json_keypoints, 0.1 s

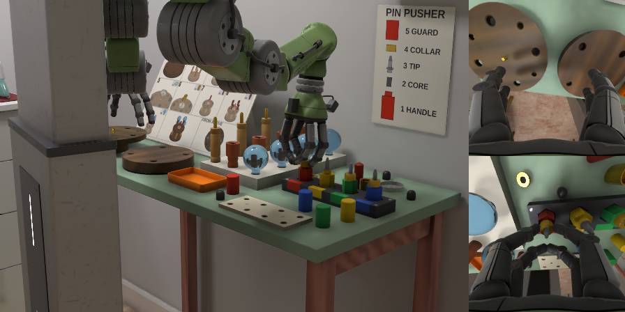R 412 16 73, -14 -3 -99, 16 -99 0, 17, tips 18 -16 146, 18 16 146, -18 5 143, -18 -6 143. L 196 494 109, 0 0 -100, 34 -94 0, 126, tips 18 74 147, 18 -74 147, -18 -74 147, -18 74 147. Base. Camera -422 -1125 448, 49 84 -25, 86 -50 0
{"right": {"points": [429.3, 19.3, 191.8, 409.1, 34.3, 73.0, 414.8, -1.8, 73.1], "thumb": [18.5, -16.4, 146.4], "index": [18.4, 16.1, 146.4], "middle": [-18.4, 5.5, 142.6], "ring": [-18.4, -5.6, 142.8]}, "left": {"points": [196.0, 494.2, 229.1, 220.9, 425.6, 109.1, 170.9, 562.9, 109.2], "thumb": [18.4, 74.0, 146.6], "index": [18.4, -74.1, 146.5], "middle": [-18.4, -74.1, 146.5], "ring": [-18.4, 74.1, 146.5]}, "base": [0.0, 0.0, 0.000]}

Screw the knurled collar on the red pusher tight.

{"right": {"points": [429.5, 18.6, 191.6, 416.0, 34.0, 72.9, 409.2, 13.6, 73.0], "thumb": [18.5, 0.5, 139.3], "index": [18.4, -9.0, 135.4], "middle": [-18.4, -7.0, 136.3], "ring": [-18.4, 6.9, 136.5]}, "left": {"points": [195.9, 494.2, 229.1, 220.9, 425.8, 109.0, 170.9, 563.0, 109.2]}, "base": [0.0, 0.1, 0.000]}
